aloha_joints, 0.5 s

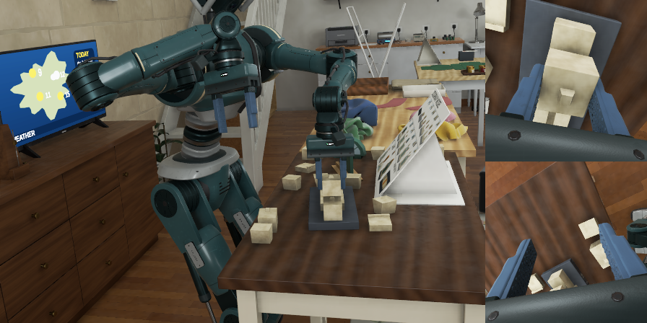R joints 104 89 -78 138 -86 108 -42, 304 -364 289, 18 -19 -96, -98 -1 -19, 66. L joints 84 -11 -98 68 87 -82 12, 421 -139 99, 0 0 -100, -92 -38 0, 44. Torso joints 411. Base. Camera 914 -1365 522, -50 83 -26, 86 50 -7
[1.465, -0.195, -1.708, 1.185, 1.517, -1.424, 0.215, 0.40, 1.814, 1.547, -1.363, 2.404, -1.502, 1.889, -0.738, 0.60, 0.411, 0.000, 0.000, 0.000]

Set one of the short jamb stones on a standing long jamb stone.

[1.437, -0.200, -1.724, 1.170, 1.497, -1.403, 0.211, 0.32, 1.814, 1.547, -1.363, 2.404, -1.502, 1.888, -0.739, 0.60, 0.411, 0.000, 0.000, 0.000]
